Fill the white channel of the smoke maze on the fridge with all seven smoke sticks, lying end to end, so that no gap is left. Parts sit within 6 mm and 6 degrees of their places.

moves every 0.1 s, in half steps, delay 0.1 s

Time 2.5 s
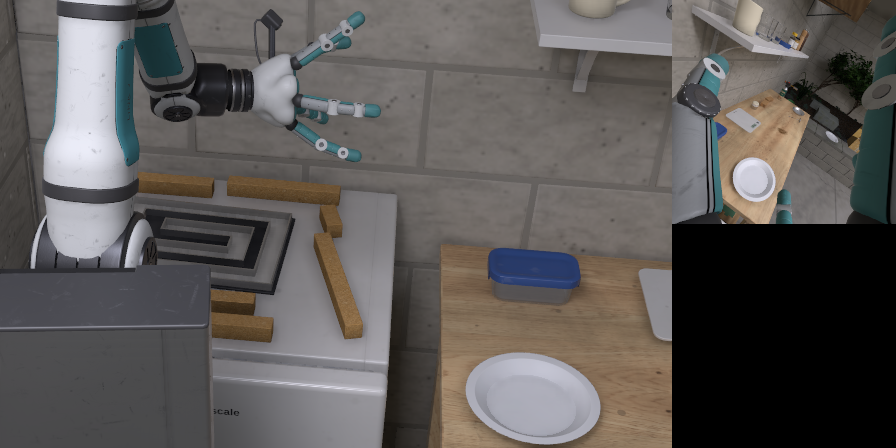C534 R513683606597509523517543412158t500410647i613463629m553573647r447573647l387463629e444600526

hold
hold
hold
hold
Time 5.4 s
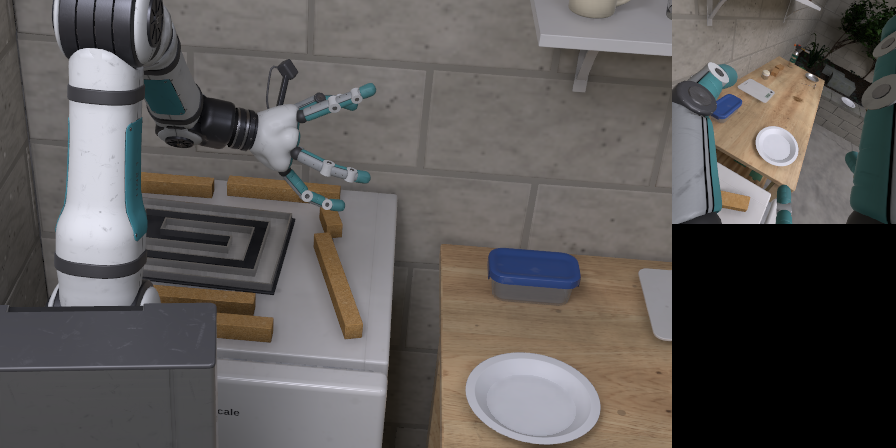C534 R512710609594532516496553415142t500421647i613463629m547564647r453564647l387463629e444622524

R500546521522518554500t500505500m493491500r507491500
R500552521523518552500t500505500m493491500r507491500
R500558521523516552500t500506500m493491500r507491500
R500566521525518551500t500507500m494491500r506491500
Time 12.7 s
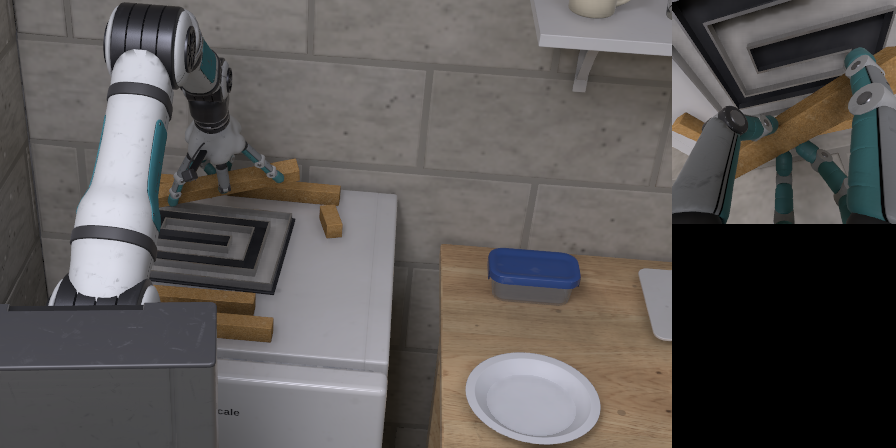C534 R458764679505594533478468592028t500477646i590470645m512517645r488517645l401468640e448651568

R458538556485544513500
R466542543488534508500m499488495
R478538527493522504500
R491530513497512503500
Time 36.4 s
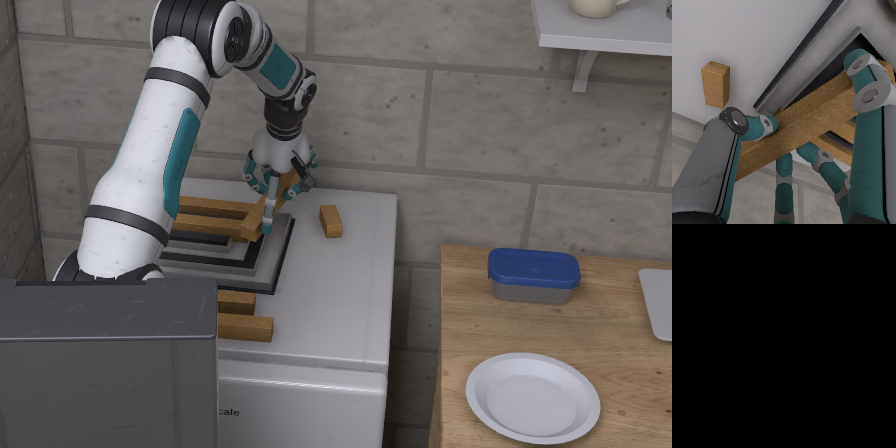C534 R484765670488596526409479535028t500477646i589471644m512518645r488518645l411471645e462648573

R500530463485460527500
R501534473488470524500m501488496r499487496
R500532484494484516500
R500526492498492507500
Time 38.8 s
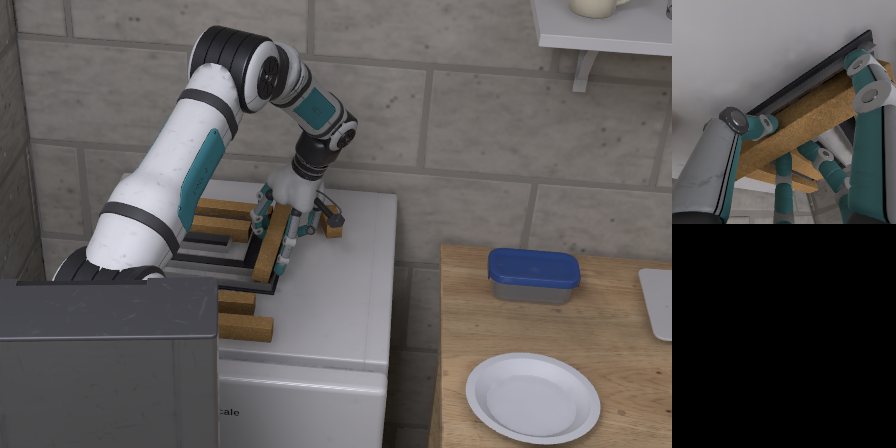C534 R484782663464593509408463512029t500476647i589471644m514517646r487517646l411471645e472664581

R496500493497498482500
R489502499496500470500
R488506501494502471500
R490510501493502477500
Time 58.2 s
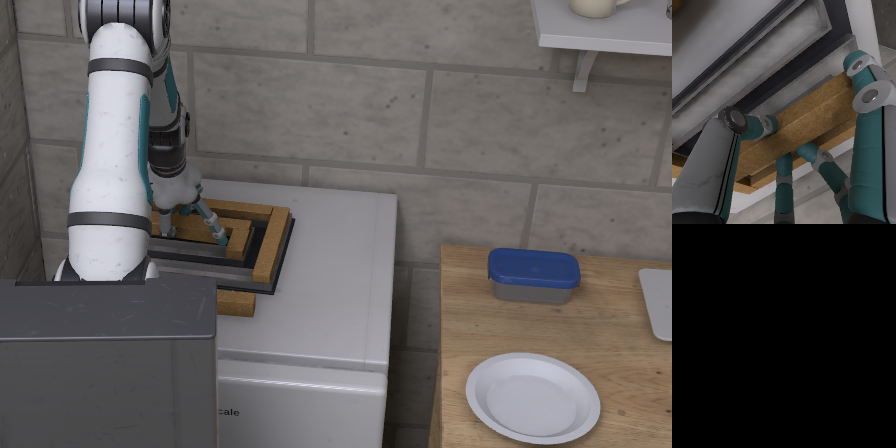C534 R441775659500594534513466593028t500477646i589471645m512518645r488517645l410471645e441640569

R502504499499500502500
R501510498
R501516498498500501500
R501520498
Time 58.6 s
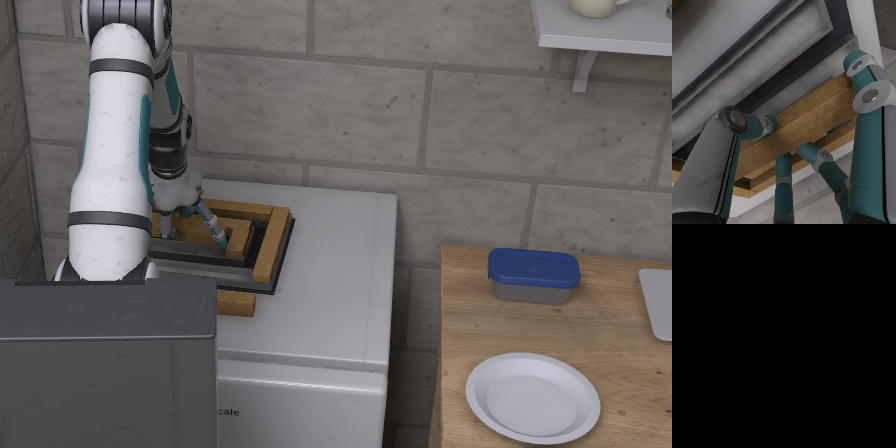C534 R441776659499594533513467594028t500476646i589471645m512517644r488517645l411471645e441641569

R502520499t500517491m501489497r500489496
R502518499
R503512497
R503506497500502500500
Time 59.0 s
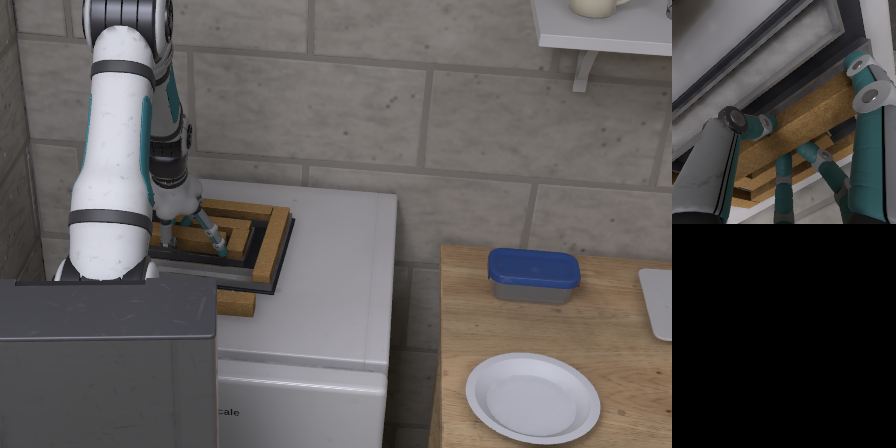C534 R441781659499594533513468594028t500476646i589471645m512517645r488517645l411471645e441644572

R507500494
R509500493498502501500
R506500500485500504500r499488496
R504504507471500506500
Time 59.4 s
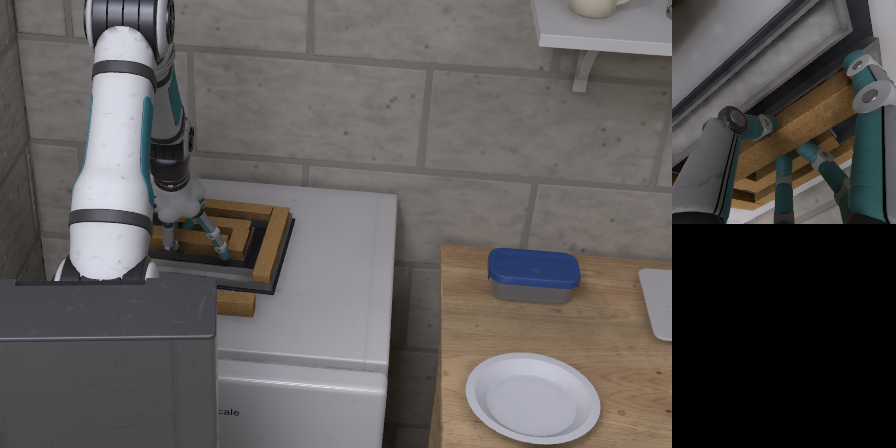C534 R442782658499595531514469594028t500476646i589471645m513517645r488517645l411471645e441644573

R503508510469498502500
R502510506475498499500
R501512502486500496500
R500512500496500495500
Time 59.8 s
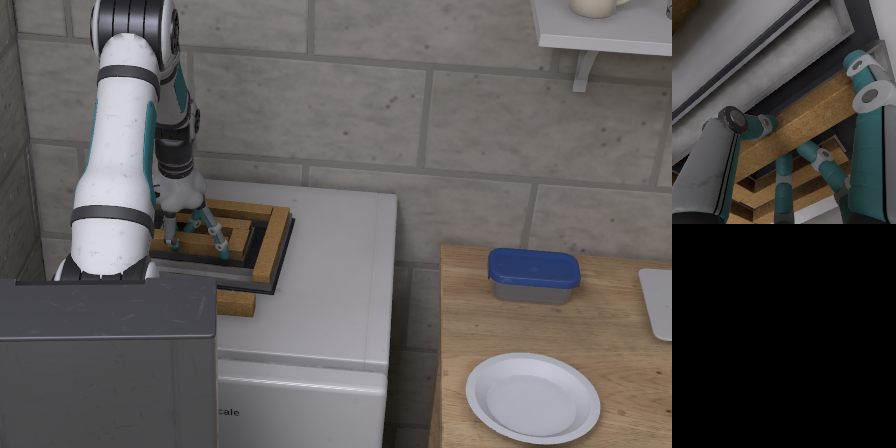C534 R442784660499599511513489599028t500476646i589471645m513517645r488517645l411471645e442650579

R499508498m501489496r497488496
hold
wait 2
Rt500509496m500495498r500495498
Rt500501500m500499500r501500500
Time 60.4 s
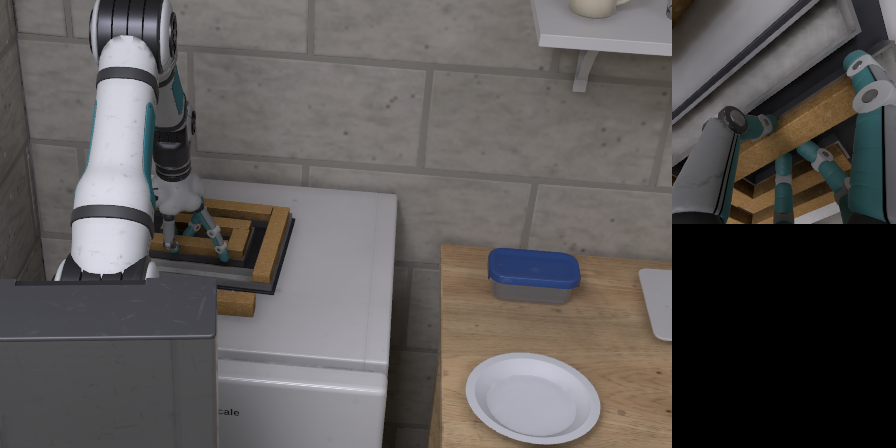C534 R442786660501599511513489599028t500476646i589471645m513517645r487517645l411471645e441652580

Rt500499500m501500500r499500500
Rm501501500r499500500
Rt500500499r498500500
Rt500499499i502499499m502501500r498501500l498500499
Rt500496499i503499499m504504500r496505500l497499499
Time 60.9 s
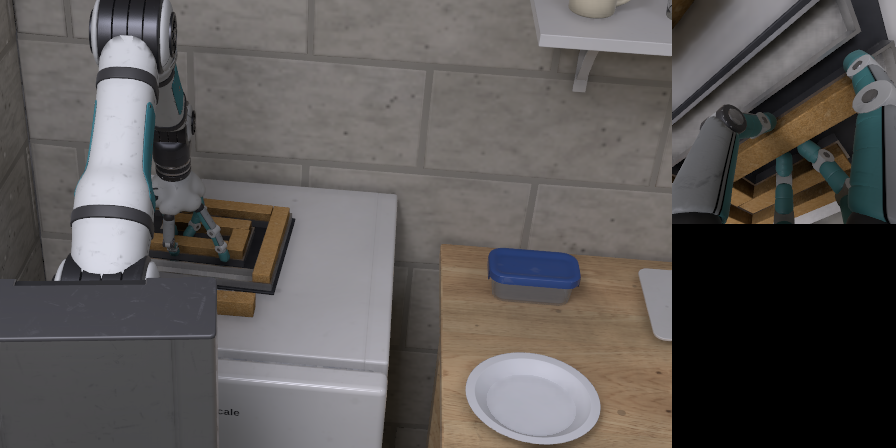C534 R442786660501599511513489599032t500474647i589471645m513519646r487518646l411471645e441652580

Rt500495500r496505500
Rt500498500i507498497r497504500l494498496
Ri512496493m501502500l490497494
R502494499i513496492m501502501l489497493
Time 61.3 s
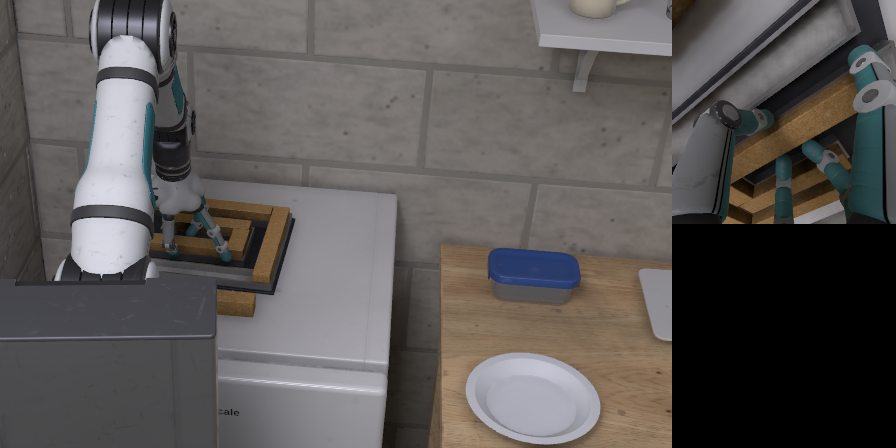C534 R442786660501599511513489599042t500470646i594470643m517522646r483523646l406469643e441652580

R502488499i512496491r500501501l488496492
R502476493i510496492
R502466485504500499500i508497494l493498494
R504462476513498501500l494498494
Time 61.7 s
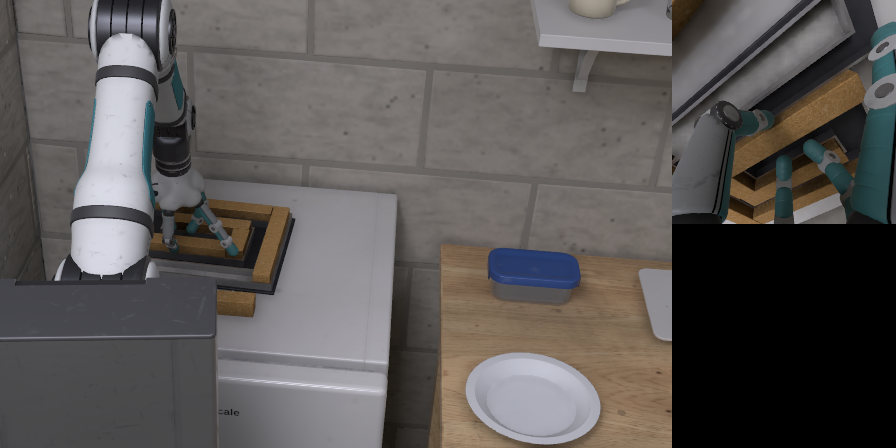C534 R442782659501599511513489599043t500470646i609465632m518524647r483524647l393465635e441651579

R505466465523498500500
R505472453529500498500i501500499l496499497
R505476443531498498500
R508478433527498499500
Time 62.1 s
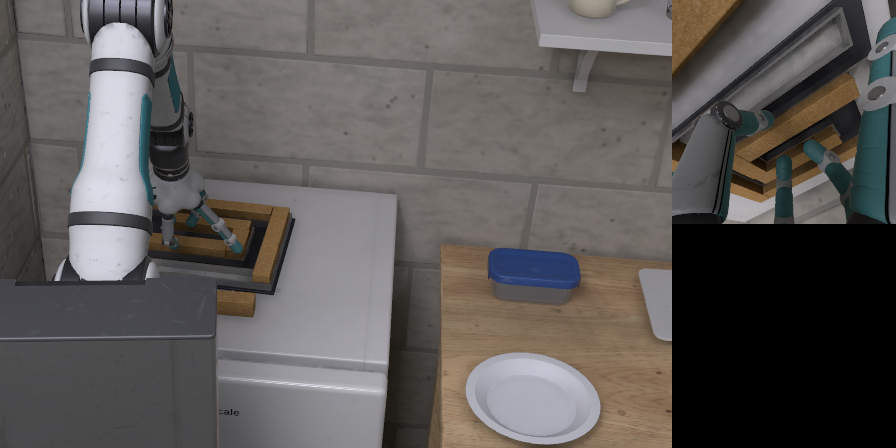C534 R443776652501596528512472595043t500470646i611464631m518524647r483524647l387463629e441640568

R509478421518498499500
R509480414508496498500
R510484412495496497500
R511490420487498499500
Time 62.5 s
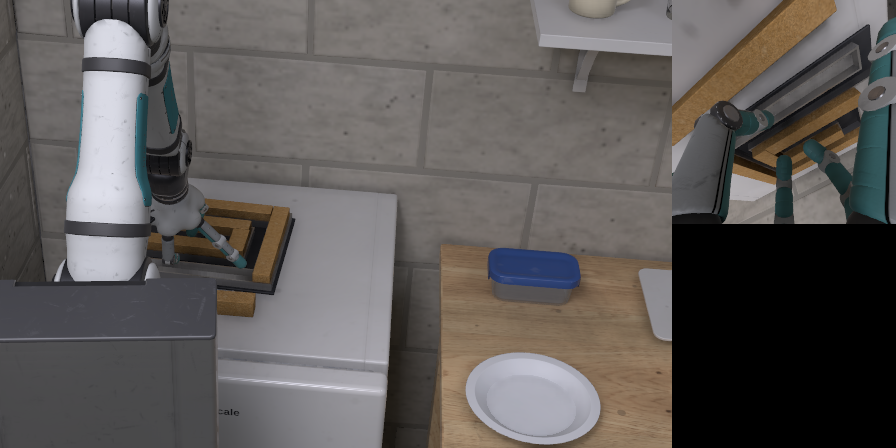C534 R445771635501592539509461592043t500470646i611464631m518524647r483524647l387463629e442630555

R509494435485498500500
R505498453487498499500
R504502470491500498500
R503504482494500500500
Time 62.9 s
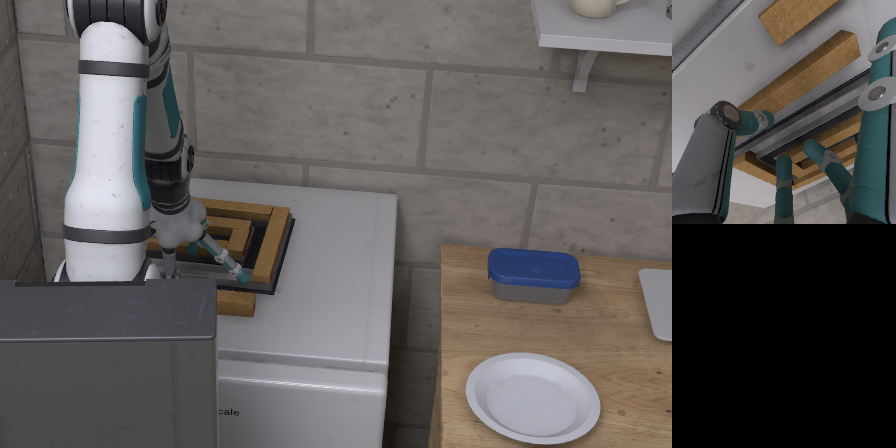C534 R446771623502595530508470595043t500470646i611464631m518524647r483524647l387463629e442627547

hold
hold
hold
hold
R501508502494500502500
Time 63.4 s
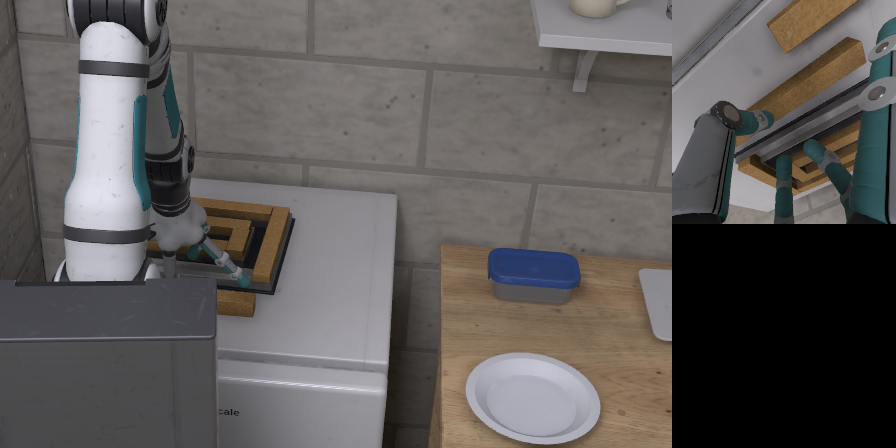C534 R447771621502596528508472596043t500470646i611464631m518524647r483524647l387463629e442627547

R502522506486500502500
R503540510482500501500
R503552510482500501500
R502552506486500502500
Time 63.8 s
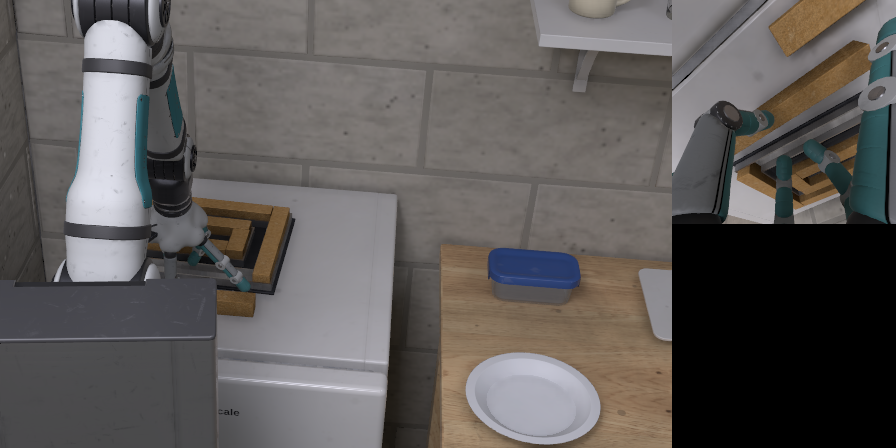C534 R447776622501598520508480598043t500470646i611464631m518524647r483524647l387463629e443630554

R500542500
R501528498
R501516498
hold
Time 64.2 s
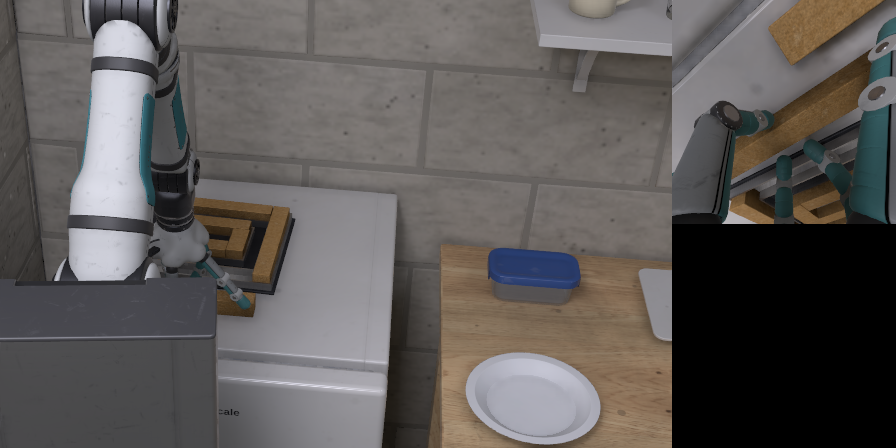C534 R447786623501599514508486599043t500470646i611464631m518524647r483524647l387463629e443636563

hold
hold
Rm499499500r501498500
Rt500504501m497496500r503495500
Rt500508501m495493500r505493500
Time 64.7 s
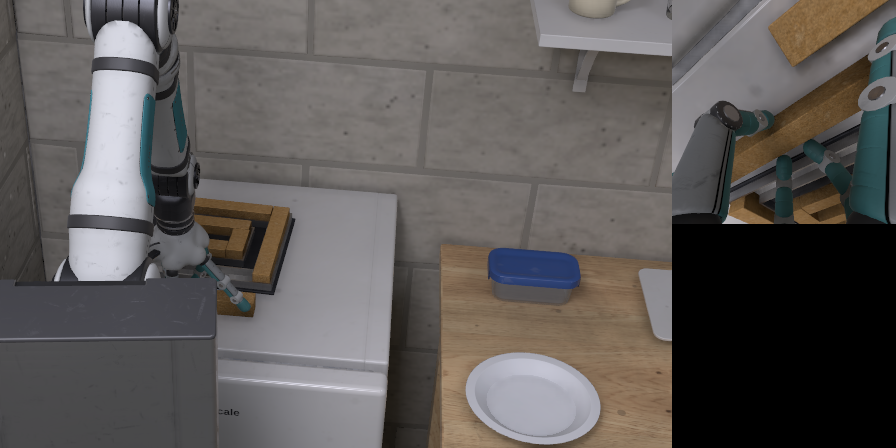C534 R447787623501599514508486599042t500470646i611464631m517523647r483524647l387463629e444636564

Rt500511500m493491500r506491500
Rt500506500m497496500r504495500
Rt500504497m498497498r502497498
Rt500511494i499500500m496493495r504492495l503501503
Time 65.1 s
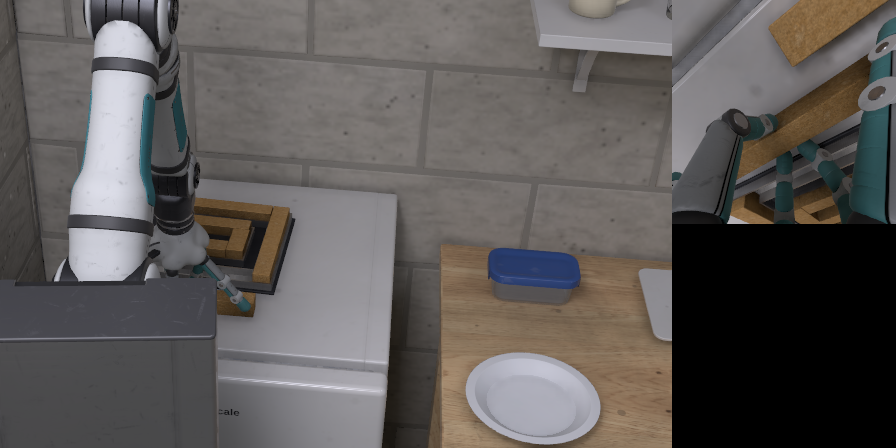C534 R447786623501599514508486599031t500476648i611464631m513519648r487519648l387463629e444636563

Rt500516490i496501503m493488492r507488491l506502505
Rt500518490i494502505r507487492l506502505
R501490498i495502504m494488494l506502505
R501480498i497501502l506502505
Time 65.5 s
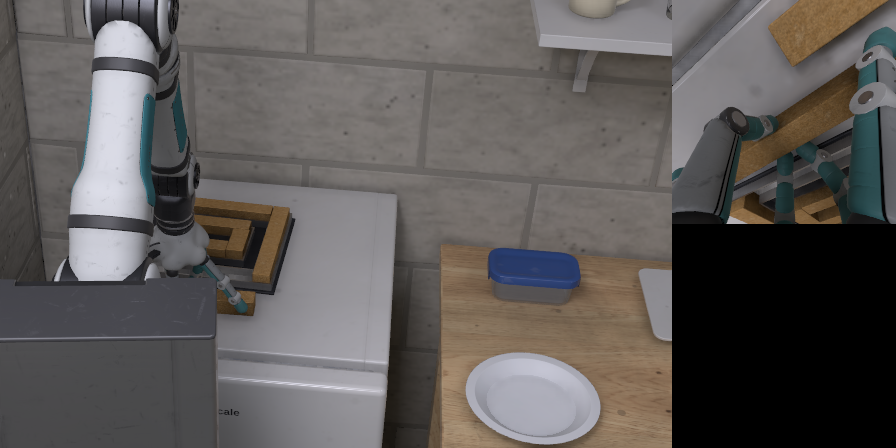C534 R447787623501599514508486599027t500477646i603466637m511518646r489518646l393465634e444636564

R502464499t500517491i498501501m495488494l506502505
R500452500502500499500r505487494l506502504
R500450508512500499500i502499499m496488494l506502504
R499456517522502498500
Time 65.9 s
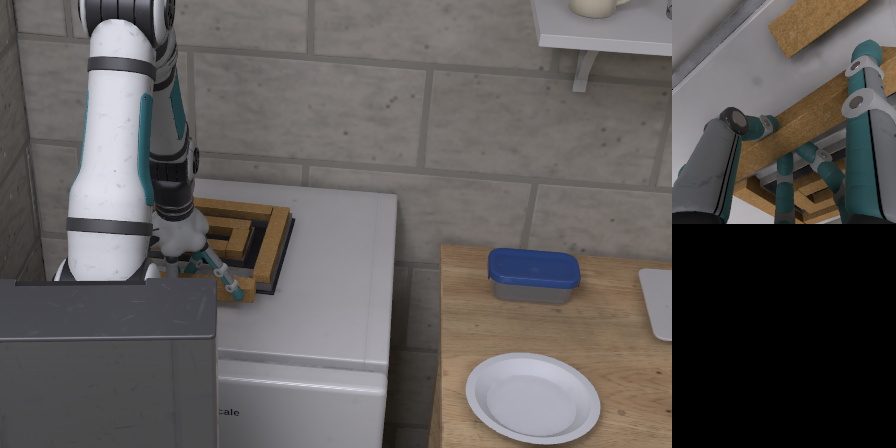C534 R447779624501599516508484598027t500477646i596469642m511518646r489518646l400468639e443633558

R499468525529502498500m496487494r504487493l505502503
R499478534529502500500
R498484551521504500500
R497488563509504502500m497487494r503487494l503501502
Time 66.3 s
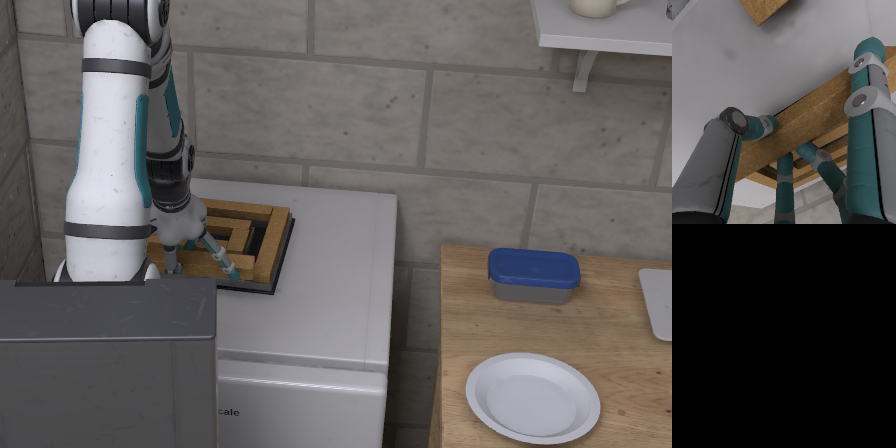C534 R446773631502594535509465593027t500477647i598468641m512517646r489517646l405469643e442629552

R496498559497504503500
R498508544490504503500
R499512525490502503500
R501512510494500502500
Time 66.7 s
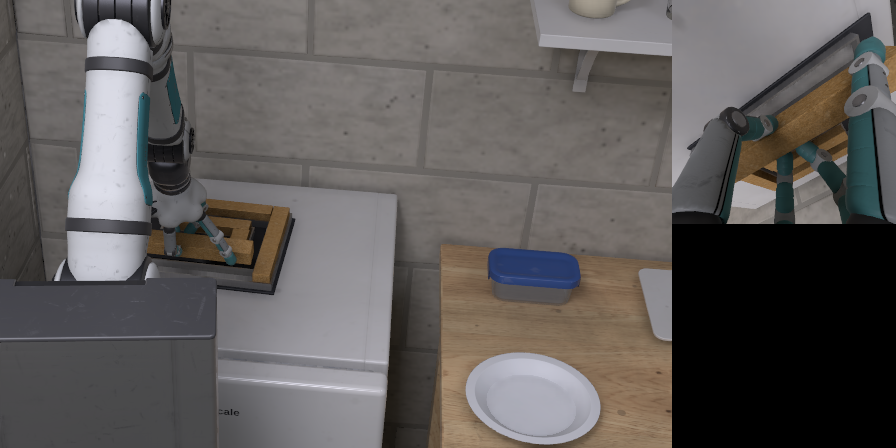C534 R445773643501595532513468594027t500477647i598468641m512517646r489517646l407470644e442633559

hold
R501500498i501500499m498487494r502486494l499499499
hold
hold
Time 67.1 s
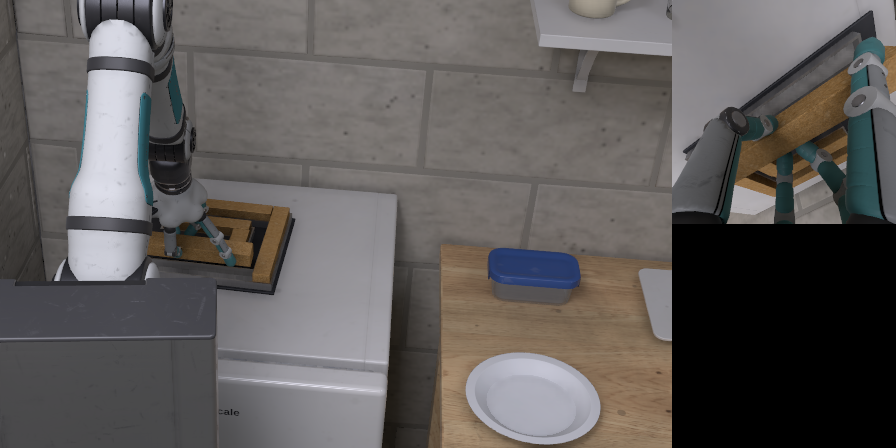C534 R445775643501595530513470595027t500477647i597468642m512517646r488517646l407470644e442635561

R501504498499502502500t500518491m498486494r502486494l501500500
R502512499497502505500
R502516499l502501501
R504518499m499487494r501486494l503501501
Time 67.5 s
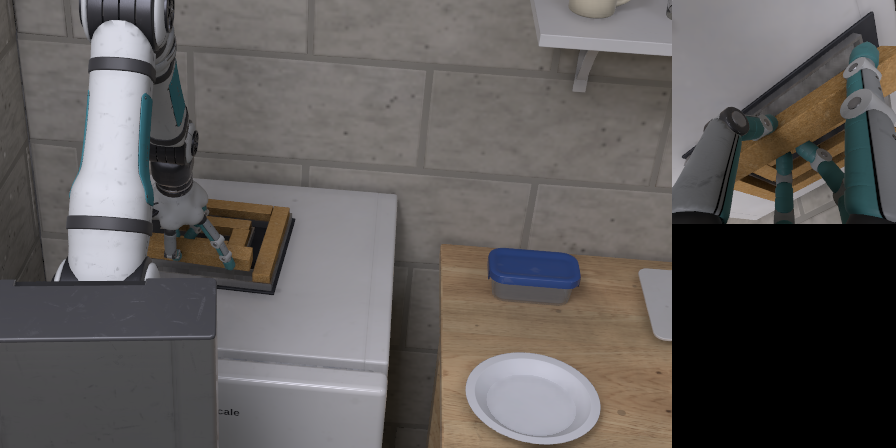C534 R445777644499596529514471595027t500476647i595469643m512517646r488517646l408470644e442636563

R501520498
R501518498
R501512498
R503506497
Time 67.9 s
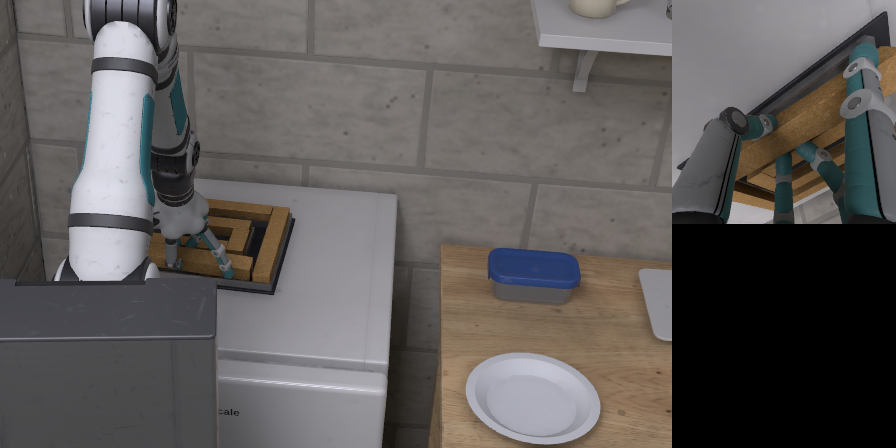C534 R445781643499596529514472595027t500476647i595469643m512516645r488516646l411471645e443638566

R507500494
R508500492498502501500t500519490m500487495r501487495
R506500500484502502500
R504504507470500504500
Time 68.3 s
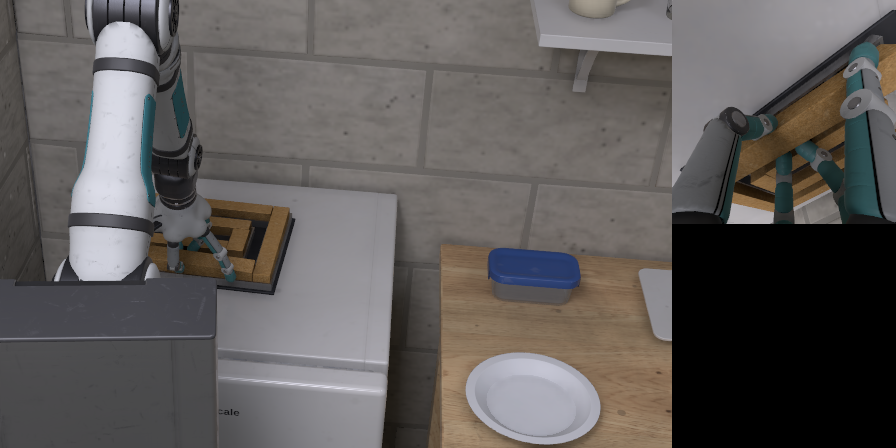C534 R446782643499596527515473595027t500476647i595469643m512516645r488517646l411471645e443638566

R503508510468498503500
R502512508475498501500m500487495r499486495
R499512502487500499500
R498512501497500497500
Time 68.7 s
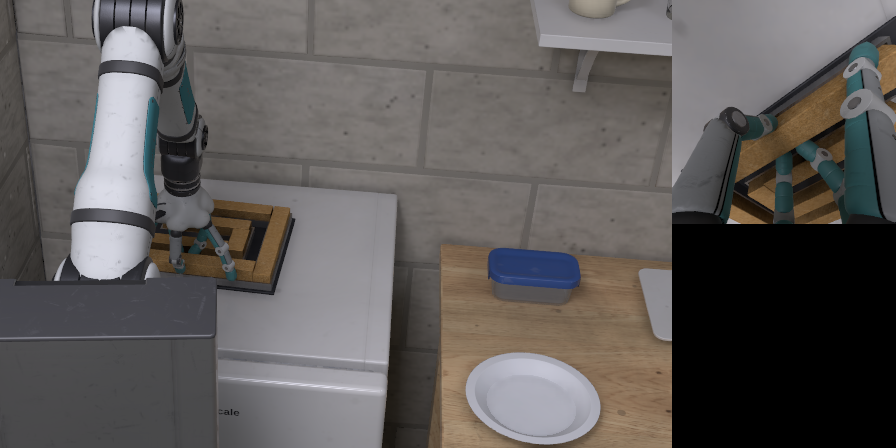C534 R446784644498600507514493599027t500476647i595469643m513516646r488516646l411471645e444644573

R499508498
hold
hold
Rt500515492i504499498m500490496r499490496
Rt500505498i501500499m500497499r500496499
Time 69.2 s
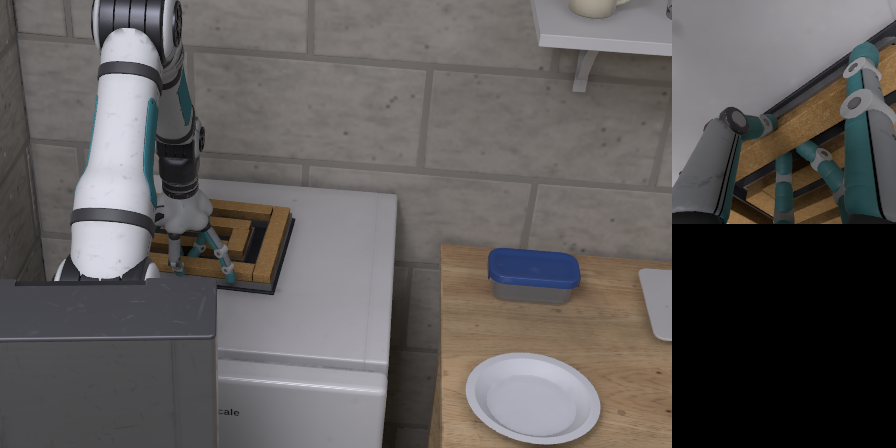C534 R446786644499600507514494599027t500476647i595469643m512516646r488516646l411471645e443646574

Rt500499500i499500500m501500500r499500500
Ri499500501m501501500r499501500
hold
Rt500499500m501501500r499501500
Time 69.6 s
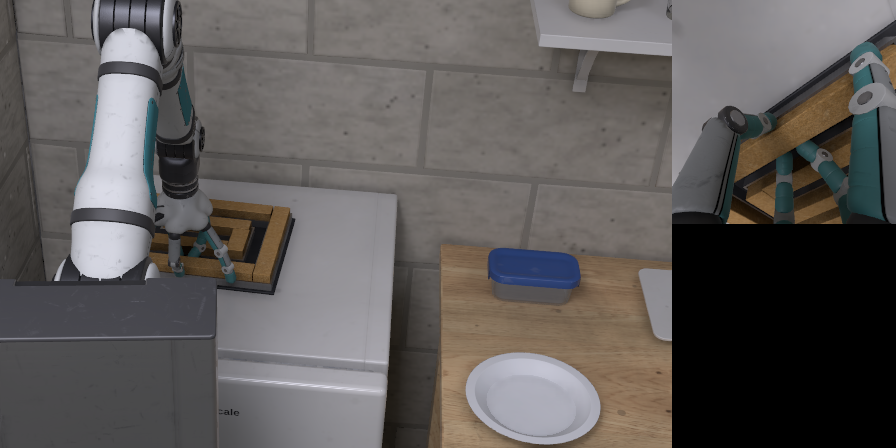C534 R446786644499600507514494599030t500474648i595469643m513518646r488518646l411471645e443646574

Rt500498500i502499499m502503500r497503500l496499498
Rt500494499i507498495m505506500r494507500l489497494
Rt500495499i508497494r495506500l484495491
Rt500498499i512496491r497504500l485495490
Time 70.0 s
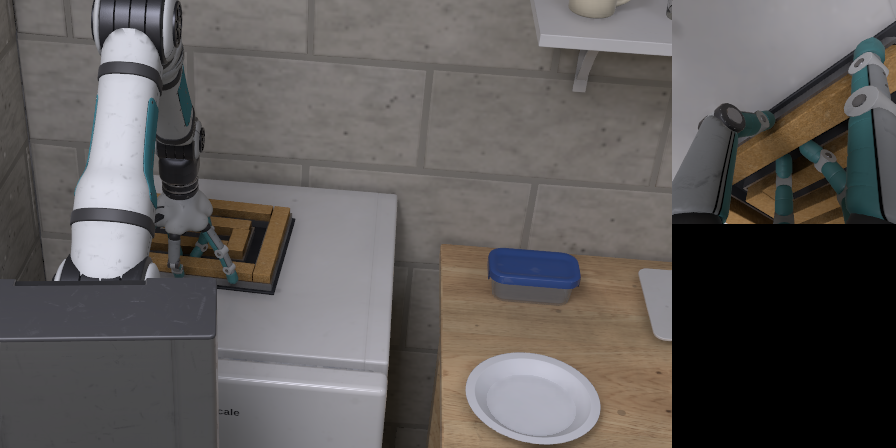C534 R446786644499600507514493599040t500470647i599468641m516522646r484522646l404469642e443646574

Rl488496491
R501490498i508498494l492497493
R499478498t500501500
R495466491504500499500i504499497l497499497
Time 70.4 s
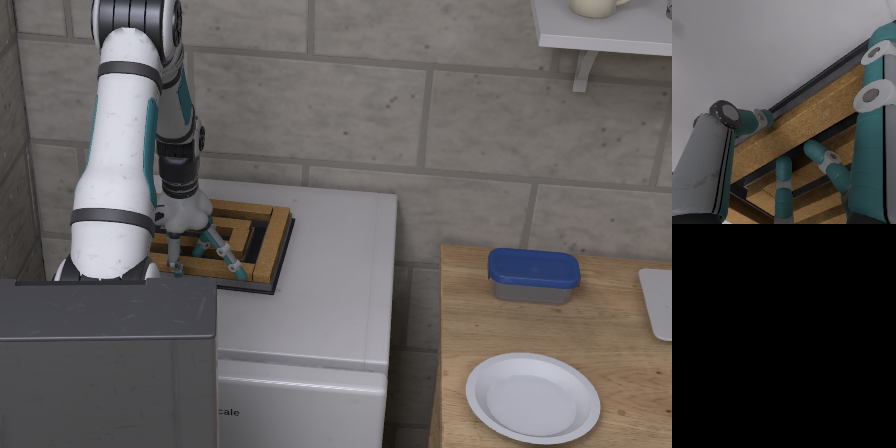C534 R446785644499600507514493599045t500469646i607465634m518524646r482525646l390464631e443645574

R488462480510500499500i504498496
R479464469521500500500
R470468459529498500500i504499496
R463472448533498499500
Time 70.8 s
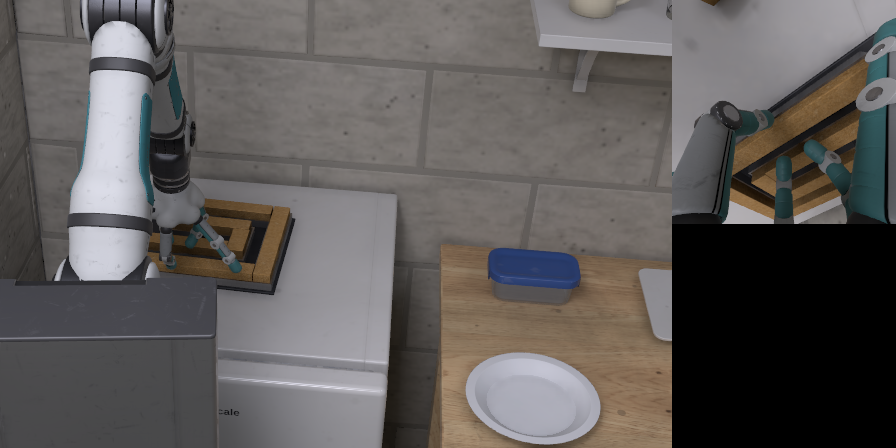C534 R442778640499598518514482597044t500470646i610464632m518524646r482525646l388464629e442638566

R456476440532498501500
R447478432522498504500i504499496
R443480425512498505500i502499497
R444486428501498504500
